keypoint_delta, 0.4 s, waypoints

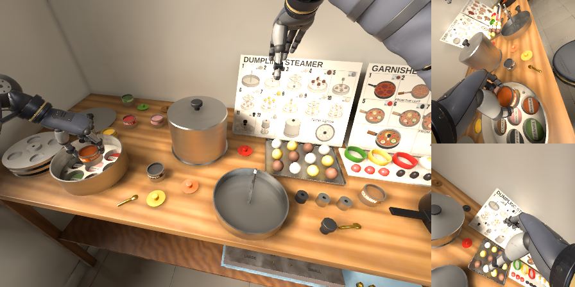R 147 182 483, 0 100 0, 15 0 99, 96, tips 15 -12 123, 21 106 124, 4 106 125, -13 107 122, -28 104 102. L -363 397 397, -1 100 1, -98 -1 -22, 32, tips 15 -14 124, 15 -77 125, 6 -45 63, -10 -42 56, -22 -42 51. Base. Head 8 43. Camera 1376, 0 68 74, 100 0 0

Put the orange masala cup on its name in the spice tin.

R500500500 L484545474516500504488499493t501476495i502523495m500500500r499499499l501501500 B500500500
